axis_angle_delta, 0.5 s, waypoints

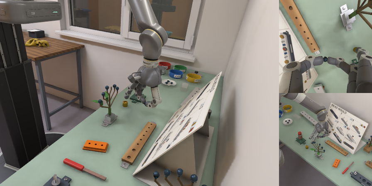R 657 6 89, 1 0 -100, -82 58 -1, 9, tips 0 -18 157, 30 102 173, 0 15 160, -30 101 175. Camera 796 -663 494, -22 86 -46, 95 29 9

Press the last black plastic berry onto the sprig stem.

position: -7.8 -0.7 7.9; rotation: -0.03 1.00 -0.04 0.5; gripper: 0.0; thumb: 0.0 0.3 -0.1; index: 0.0 -0.3 0.1; middle: 0.0 -0.5 -0.2; ring: 0.0 0.6 -0.5
